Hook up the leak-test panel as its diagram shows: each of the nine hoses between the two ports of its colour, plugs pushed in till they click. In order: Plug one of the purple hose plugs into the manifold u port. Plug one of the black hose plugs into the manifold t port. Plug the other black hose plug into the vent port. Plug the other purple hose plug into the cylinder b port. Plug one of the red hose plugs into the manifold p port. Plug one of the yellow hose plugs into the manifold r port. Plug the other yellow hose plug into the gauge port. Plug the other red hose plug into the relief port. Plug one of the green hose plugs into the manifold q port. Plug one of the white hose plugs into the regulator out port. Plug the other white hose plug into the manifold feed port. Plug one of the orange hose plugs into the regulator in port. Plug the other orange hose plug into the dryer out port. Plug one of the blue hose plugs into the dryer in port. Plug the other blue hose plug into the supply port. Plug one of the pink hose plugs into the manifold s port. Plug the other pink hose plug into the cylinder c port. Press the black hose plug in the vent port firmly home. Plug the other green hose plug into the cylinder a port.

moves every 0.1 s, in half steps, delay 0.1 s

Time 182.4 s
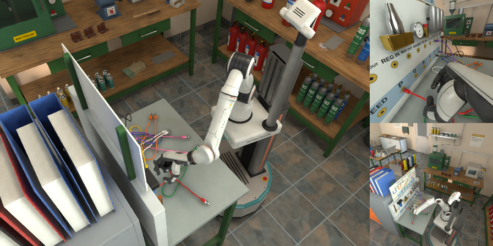C550 R476826435457580458428499570011t524543655i525591657m509561605r486557594l470555585e564707507

R485496538513470492500
R479498536513470492500
R475500535511470491500
R474500533511470493500
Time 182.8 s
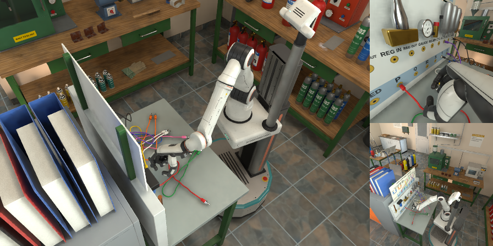C550 R473826442473587458414498551011t524544655i525591657m509561605r486557594l470555585e564702517

R474498533511468495500
R474498533510468497500
R475500535510468499500
R476500533510470499500
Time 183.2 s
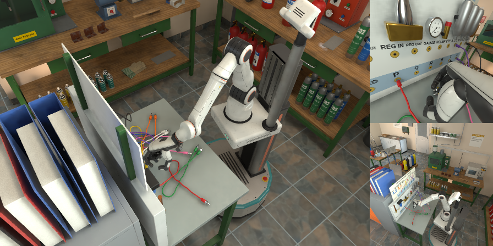C550 R468827449487591460404498528011t524544655i525591657m509561605r486557594l470555585e563701523

R474500533504474497500
R474502533493484491500
R473502537478496485500
R471502537461510477500
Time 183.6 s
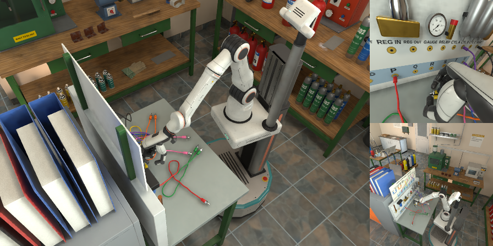C550 R463828456499591458401504511011t524544655i525591657m509561605r486557594l470555585e560700528

R471502539455516472500
R471500539463508477500
R473500535477494489500
R476500529494482503500
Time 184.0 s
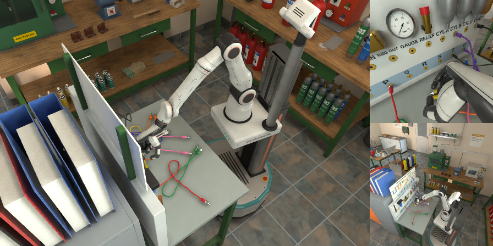C550 R458828462511575435404525512011t524544655i525591657m509561605r486557594l470555585e553702532

R481500526502474512500
R481498524504470515500
R481500522504470515500
R481500522504470517500
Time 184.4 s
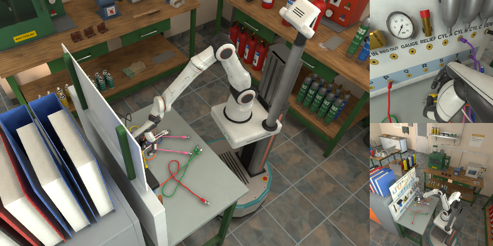C550 R453828468518577438402517492011t524544655i525591657m509561605r486557594l470555585e547704535

R483502524504470517500
R481500524502472516500
R479506525502474514500
R472518531502476512500
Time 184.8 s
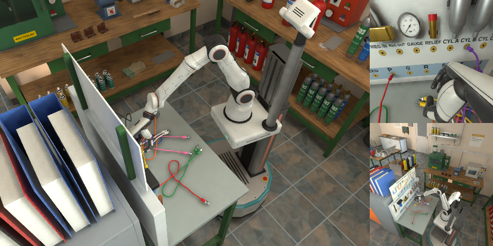C550 R449829473521581445405505470011t524544655i525591657m509561605r486557594l470555585e540707537

R472534527503480510500
R485550508
R497556494
R502550486
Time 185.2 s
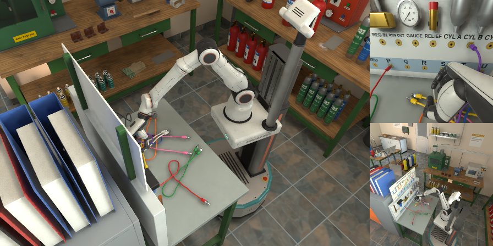C550 R444838476523583449409500459011t524544655i525591657m509561605r486557594l470555585e531713538

R501534490
R503516496
hold
hold
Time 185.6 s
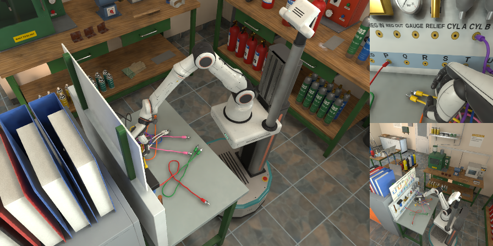C550 R444845474522583449409500459011t524544655i525591657m509561605r486557594l470555585e526717536

hold
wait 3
R502500498
hold
hold
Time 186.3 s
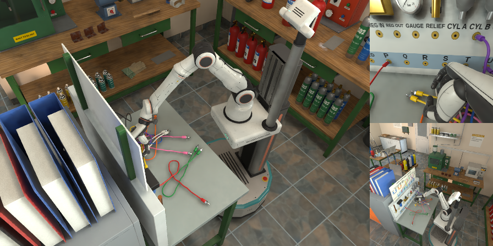C550 R444845474522583449408500460011t524544655i525591657m509561605r486557594l470555585e526717536

hold
R504506488500496498500t500504500i500495500
R507516475500492498500
R508522473498494500500t500504500i501495500
R505520478498496502500t500501499i500497499
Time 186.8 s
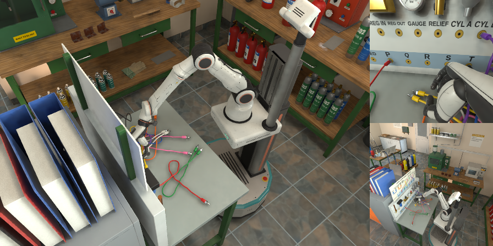C550 R445847471524583450410501457007t524546655i525587657m509561605r486557594l470555585e525719535

R506518489t501508496i502491495m500500497r500500497l500501497
R503516496t500498500i500499500m500500501r500499500l500501500
R504516501t500504498i501494498m500500499r500500498l500500499
R502516498t499497502i499504502m500501502r500500502l500499502
